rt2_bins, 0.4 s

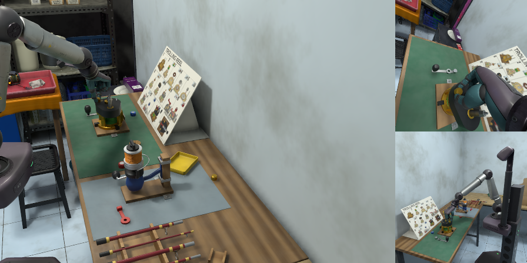R 324 439 129, 1 1 -100, 28 96 1, 6, tips 15 32 124, 15 61 126, 6 44 65, -10 42 57, -22 41 52. Base. Camera 639 -1053 794, 5 88 -48, 100 -5 3

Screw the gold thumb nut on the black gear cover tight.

0 128 128 128 128 128 128 234 127 117 130 126 142 131 128 128 130 128 127 130 128 128 128 128 128 128
